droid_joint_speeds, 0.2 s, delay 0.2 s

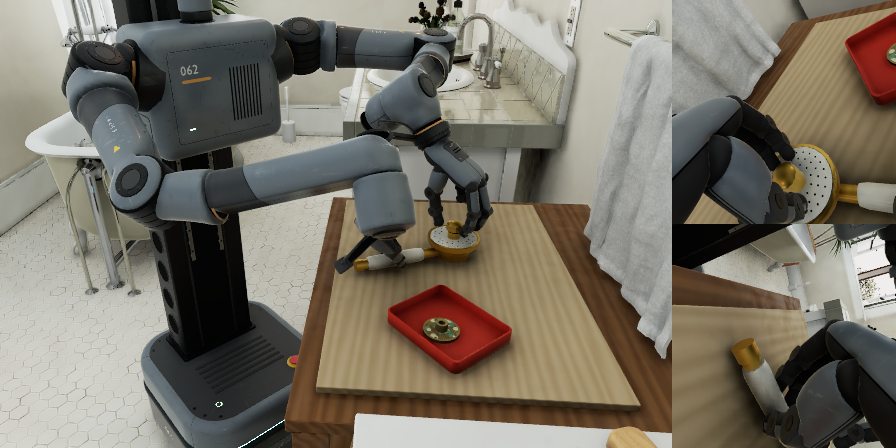R joints 60 20 -36 69 105 -100 -119, 553 53 33, 5 54 -84, -96 27 12, 15, tips 17 26 123, 25 59 125, 6 55 124, -14 43 56. L joints 66 66 -69 120 47 -79 87, 595 151 73, 0 -2 -100, -97 -23 0, 34, tips 17 -21 123, 26 -71 125, 6 -72 125, -13 -40 67. Torso joints 513. Camera 1071 -497 490, -68 56 -47, 64 77 -1

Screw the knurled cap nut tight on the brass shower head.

[0.00, 0.00, 0.00, 0.00, 0.00, 0.00, 0.00, 0.99, 0.000, 0.000, 0.000, 0.000, 0.000, 0.000, 0.000, 0.000, 0.000, 0.000, 0.000, 0.000, 0.01, -0.09, 0.02, -0.05, 0.04, -0.19, 0.23, 0.82, 0.000, -0.012, 0.000, -0.002, 0.022, -0.005, 0.000, 0.022, -0.005, 0.000, 0.000, 0.000, 0.000]
